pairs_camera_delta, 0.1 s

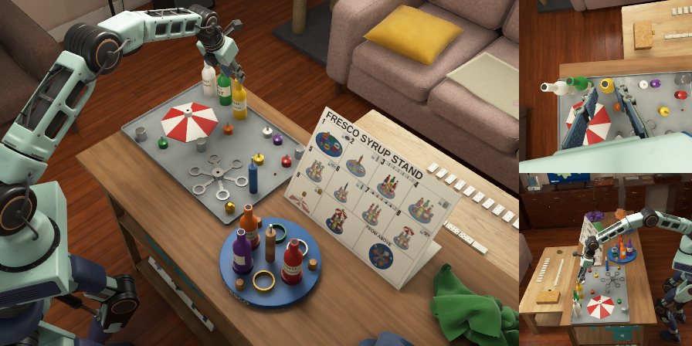R -80 -304 1562, 25 32 91, 82 44 -38, 39. Base. Camera 1184, -1 -65 -76

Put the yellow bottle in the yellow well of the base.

position x=+7 y=+8 z=+25 rotation rx=+0.1 ry=+0.0 rz=+0.0 | base forward=+0 left=+0 turn_left=+0.0
